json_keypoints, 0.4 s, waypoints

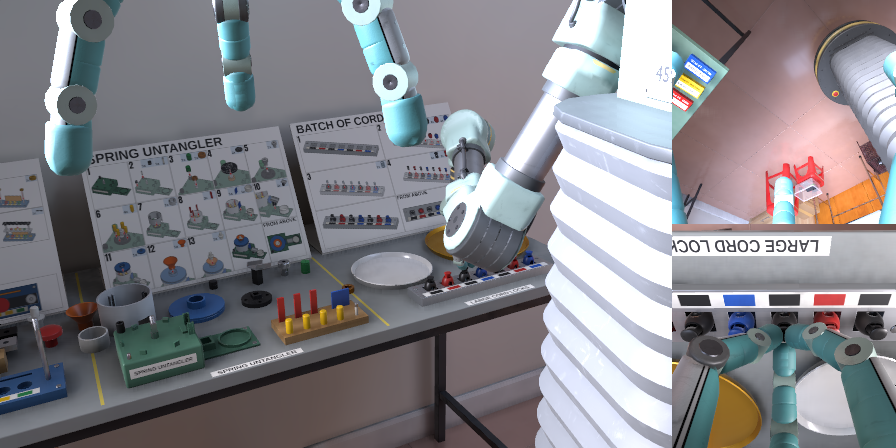R 155 -501 56, 0 0 -100, 97 -24 0, 3, tips 0 -10 147, 8 5 147, -8 5 146. L 538 261 497, 0 0 -100, 0 -100 0, 142, tips 0 82 147, 71 -41 147, -71 -41 147. Base. Camera 536 581 553, -12 -93 -34, -99 15 -5
{"right": {"points": [154.8, -501.2, 175.8, 143.8, -498.1, 55.8, 166.4, -503.7, 55.8], "thumb": [0.0, -10.0, 146.7], "index": [8.2, 4.9, 147.1], "middle": [-8.0, 4.9, 146.3]}, "left": {"points": [538.1, 260.9, 616.7, 537.9, 179.8, 496.7, 537.9, 341.9, 496.7], "thumb": [0.0, 82.0, 146.6], "index": [71.1, -41.1, 146.5], "middle": [-71.1, -41.0, 146.5]}, "base": [0.0, 0.0, 0.000]}

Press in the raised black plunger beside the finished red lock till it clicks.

{"right": {"points": [154.9, -500.0, 163.8, 144.3, -497.1, 43.8, 166.7, -502.6, 43.9], "thumb": [0.0, -9.8, 146.9], "index": [8.7, 5.0, 146.5], "middle": [-7.9, 4.8, 146.5]}, "left": {"points": [538.5, 262.1, 616.3, 538.3, 180.9, 496.3, 538.3, 343.0, 496.3]}, "base": [0.0, 0.0, 0.001]}
